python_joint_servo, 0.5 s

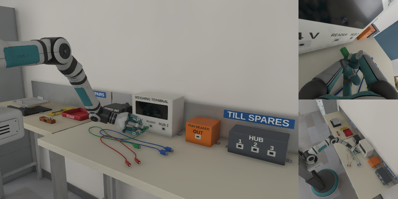R joints -8 76 69 -95 64 -112, 777 -131 46, 43 -85 -31, -90 -37 -24, 17, tips 0 30 94, -4 1 129, 6 3 140, -11 5 145, 16 6 112. Torso joints 776. Base. Camera -189 -672 438, 87 45 -21, 46 -89 0
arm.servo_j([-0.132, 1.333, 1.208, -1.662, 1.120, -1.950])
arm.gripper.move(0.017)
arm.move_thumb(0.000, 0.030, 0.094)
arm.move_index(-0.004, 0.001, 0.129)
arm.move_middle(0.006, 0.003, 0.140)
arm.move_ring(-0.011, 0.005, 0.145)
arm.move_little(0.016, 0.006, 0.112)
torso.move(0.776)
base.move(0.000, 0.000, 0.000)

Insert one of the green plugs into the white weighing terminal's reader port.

arm.servo_j([-0.129, 1.345, 1.170, -1.633, 1.107, -1.984])
arm.gripper.move(0.002)
arm.move_thumb(0.000, 0.028, 0.101)
arm.move_index(-0.017, 0.006, 0.113)
arm.move_middle(-0.010, -0.004, 0.128)
arm.move_ring(0.002, 0.000, 0.139)
arm.move_little(0.019, 0.006, 0.110)
